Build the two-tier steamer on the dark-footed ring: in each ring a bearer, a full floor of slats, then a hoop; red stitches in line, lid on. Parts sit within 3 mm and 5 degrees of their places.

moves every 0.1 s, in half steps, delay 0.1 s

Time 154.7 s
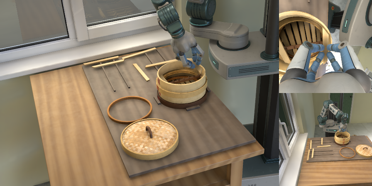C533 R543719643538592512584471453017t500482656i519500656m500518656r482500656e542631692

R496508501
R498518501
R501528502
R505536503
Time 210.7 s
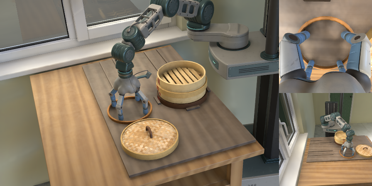C533 R471752616500600500454500411130t500426657i574500658m500574658r426500657e516660664

R500500500
hold
Rt500494500i506500500m500506500r494500500
Rt500491500i509500500m500509500r491500500
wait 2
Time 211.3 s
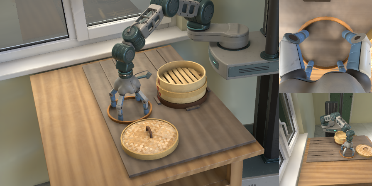C533 R471752616500600500454500411140t500420657i579500658m500579658r421500658e516660665

hold
Rt500497499i504500499m500504499r497500499
Rt500496499m500505499r496500499
Ri505500499
Rt500495499m500506498r495500499
Ri506500498m500507498
Ri507500498r494500499
Rt500494499m500508498
R500494500i508500498m500509498r493500498
R500486500t500493499i509500498
R500464500t500493498m500510497r492500498
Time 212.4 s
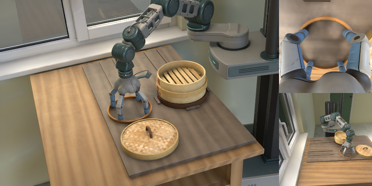C533 R471751616500600500454500411142t500419658i580500658m500580658r419500658e516659664

R501440502t500492498i510500498
R505414503t500492497i510500497m500511496r491500497
R514398505i511500496m500512496
R537394513t500491497r490500497
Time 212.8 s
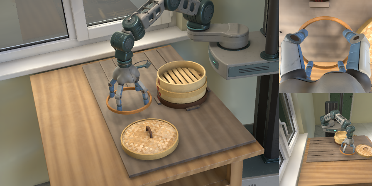C533 R472737616500600500454500411142t500419658i580500659m500580658r419500658e518654667

R563402525i512500496m500513496
R591422540t500490497r489500497e564440561
R612446547i513500496m500514496e572444570
R623470550i514500496m500515496r488500497e575450571
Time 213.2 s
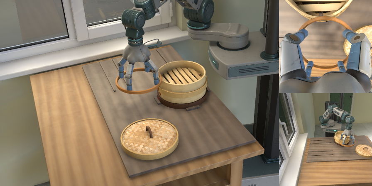C533 R487719622499600500454500411142t500419658i580500658m500580658r419500658e529641676

R626488551t500489496r488500496
R628498553i515500496m500516495r487500496
R623502550t500488496i515500495
R606510542i516500495m500517494
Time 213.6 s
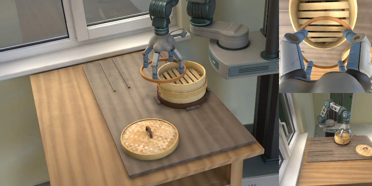C533 R513716632499600500454499411142t500419658i580500658m500580658r419500658e545630691

R584516535t500487496m500518494r486500495
R554518523i517500495r485500495
R528516511i517500494m500519493
R509512504t500486496i518500494r484500495
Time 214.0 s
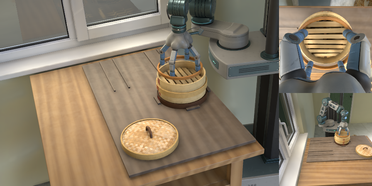C533 R528719639499600500454500411142t500419658i580500658m500580658r419500658e554626700

Rm500520493
R500500500t500485496i519500494m500521493
Rt500485495i520500493r483500494
Rt500484495m500522492
Rr482500494
Ri521500493m500523492
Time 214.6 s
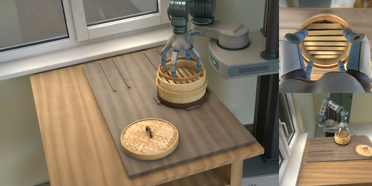C533 R529720639500600500454500411142t500419658i580500658m500580658r419500658e554626700

Rt500483494i522500492m500523491r481500493
Rm500524491
R500502500t500482494i523500492m500525491r480500494
R500504500i523500491r480500493
R500510500t500482493i524500491m500526490r479500493
R500514500t500481493
R500522500i525500490m500527489r478500492
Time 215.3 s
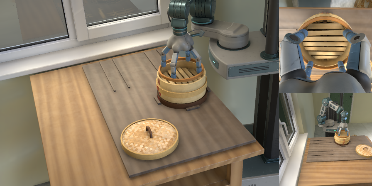C533 R529721639500600500454500411142t500419658i580500658m500580658r419500658e554626699

R500528500t500480493
R500530500i526500490m500528489
R500530500r477500492
R500526500t500479492m500529488r477500491
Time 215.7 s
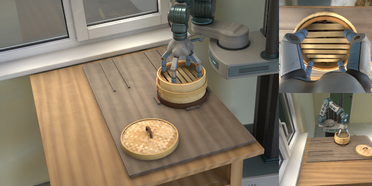C533 R529727639500600501454500411142t500419658i580500658m500580658r419500658e553627697

R500520500i527500489m500530488r476500491
R501512502i528500489
Rt500478492r475500491
Ri529500488m500531487r475500490
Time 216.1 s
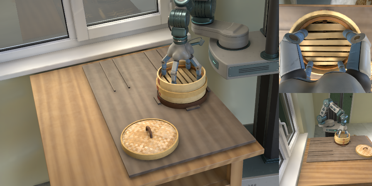C533 R529731639500600500454500411142t500419658i580500658m500580658r419500658e553628696

R500502500t500477492m500532487r474500490
Ri530500488
Rt500476491m500533486
Rt500492497i512500496m500514495r490500496
Rt500500499i501500499m500502499r499500499
Rt500503499i498500499m500498499r502500499
Rt500505500i496500500m500497500r504500500
Rt500502500i498500500m500499500r502500500
Rt500505501i492500501m500493501r508500501
Rt500501500i498500500m500498500r502500500
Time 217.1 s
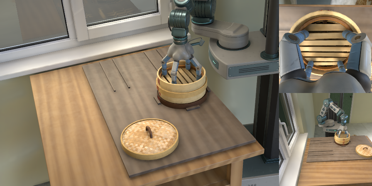C533 R529731639500600500454500411137t500423657i578500657m500578658r422500657e553629696

Rt500504501i495500501m500496501r505500501
Rt500499500i502500500m500501500r499500500
hold
Rm500501499
R500498500t500505499i496500499m500496499r504500499
R500490500t500511500i490500500m500490500r511500500
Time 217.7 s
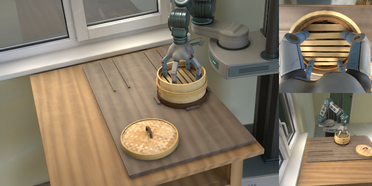C533 R529731639500600500454500411132t500424658i576500658m500576658r425500658e553628696

R500478500t500512500i489500500m500489500r511500500
R500458500t500512500i488500500m500488500r512500500
R497446497t500512500i489500500m500489500r511500500
R491452484t500512500i489500500m500489500r511500500
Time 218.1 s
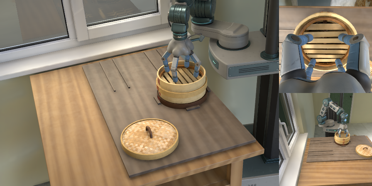C533 R529725639500600500454500411105t500439658i563500658m500563658r438500658e553627698

R485468467t500512500i489500500m500488500r512500500
R471486437t500512500i488500500m500488500r512500500
R460496411t500512500i488500500m500488500r512500500
R448500392t500512500i487500500m500488500r512500500e459542408
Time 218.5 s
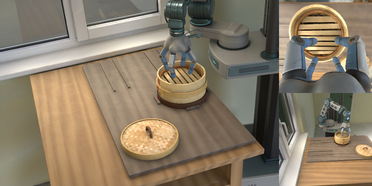C533 R524719629500600500454500411076t500454658i550500658m500549658r452500658e551628694

R444500383t500512500i487500500m500487500r513500500
R443502381t500512500i487500500m500487500r513500500
R442502377t500506500i488500500m500488500r511500500
R442502377498502501500t500504500i494500500m500494500r506500500
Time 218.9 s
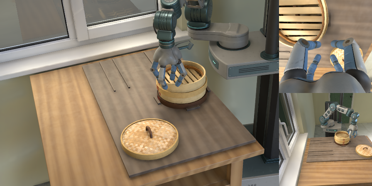C533 R513719605501600501454501411046t500470658i534500658m500534658r466500658e541637672

R443502379t500503499i496500499m500496499r504500499
R443512379t500508497i491500496m500491496r510500496
R446524382t500501500i498500500m500498500r501500500
R454540398t500498501
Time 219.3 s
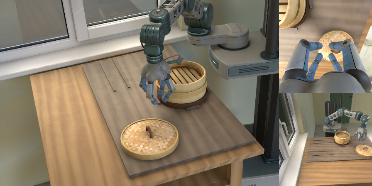C533 R500720579501600501453501412031t500476656i526500656m500526656r475500656e532650647

R464550419
R476542448
R487528475
R494512491
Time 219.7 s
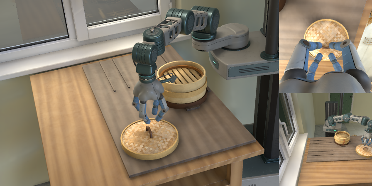C533 R494729564501600501453501412037t500472657i528500658m500528658r472500658e528664628

hold
hold
hold
hold
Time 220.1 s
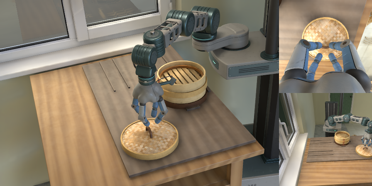C533 R493730564500600500453500412037t500472657i528500658m500528658r472500658e529665626

R498502499
R493508496500496500500
R488520495500494500500
R488530495
R493538498500498500500
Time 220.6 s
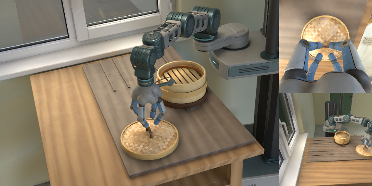C533 R492732563500600500455500411037t500472657i528500658m500528658r472500658e528667625

R498544499e498520501
R500542500e496524501
R501536502
R498522501
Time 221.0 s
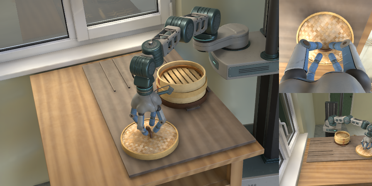C533 R491741563501600500456501410037t500472657i528500658m500528658r472500658e527672624

R500512500
hold
hold
hold
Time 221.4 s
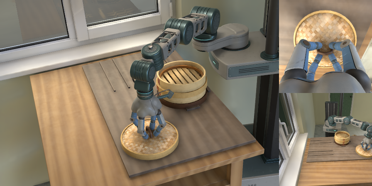C533 R491744563500600500456500410037t500472657i528500658m500528658r472500658e527673625

hold
Rt500505500i494500500m500494500r505500500
hold
Rt500505500i494500500m500494500r506500500
Rt500505500i494500500m500494500r506500500
Rt500505500i494500500m500494500r506500500
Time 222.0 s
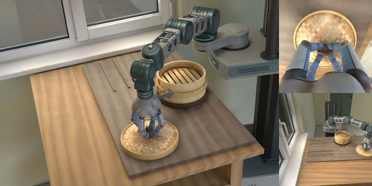C533 R491744563500600500456500410027t500477658i523500658m500523658r476500658e527673625

Rt500505500i494500500m500494500r506500500
Rt500505500i494500500m500494500r506500500
Rt500505500i494500500m500494500r506500500
R500500500t500505500i493500500m500494500r506500500
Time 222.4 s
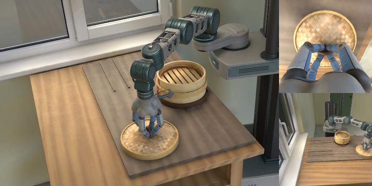C533 R491744563500600500456500410014t500483658i516500658m500516658r483500658e527673625

Rt500506500i498500499r506500500
Rt500501499i497500498m500497498r502500499
Rt500503498i492500496m500493496r506500497
Rt500506496i487500494m500488494r510500494
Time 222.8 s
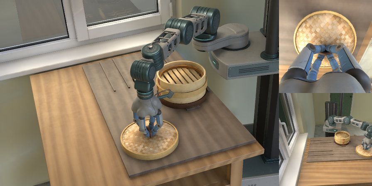C533 R491744563500600500456500410007t500487658i514500658m500513659r488500659e527673625

Rt500508496i485500493m500486493r513500493
Rr512500493
Ri487500493
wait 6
R501490502
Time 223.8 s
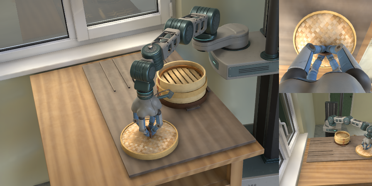C533 R491744563500600500456500410004t500489657i511500658m500511658r489500657e527673625

R501480502
R504456507
R509432518
R523402546
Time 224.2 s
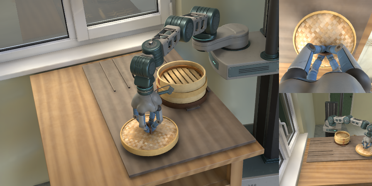C533 R491738563500600500456500410004t500489657i511500658m500511658r489500657e527671625

R537388575
R551388604
R560400623500502500500e533406632
R566426629
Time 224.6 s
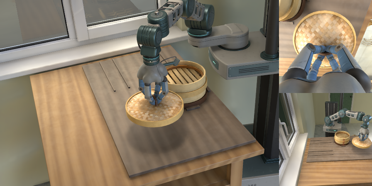C533 R500716580500600500456499410004t500489657i511500658m500511658r489500657e531652642

R566454631501502498500
R566478629
R566492629
R566498629501502498500
